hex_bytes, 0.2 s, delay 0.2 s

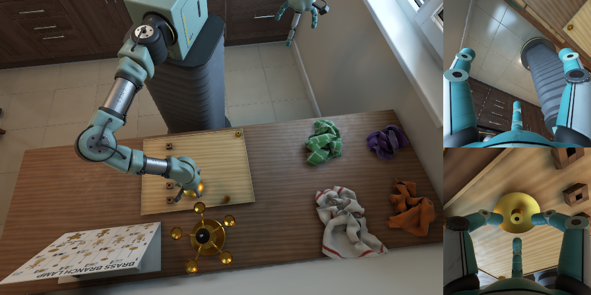R -151 955 224, 0 100 0, -56 0 83, 51, tips 0 -34 135, 29 17 135, -29 17 135. L 265 584 752, 0 100 0, -34 0 -94, 142, tips 0 82 147, 71 -41 147, -71 -41 147. Base. Camera 1010, -2 92 39, 100 2 0

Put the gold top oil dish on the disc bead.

8037F87FE800800800A27800800800800800800800800800800800800800800800000800800800800800800800800800800800800
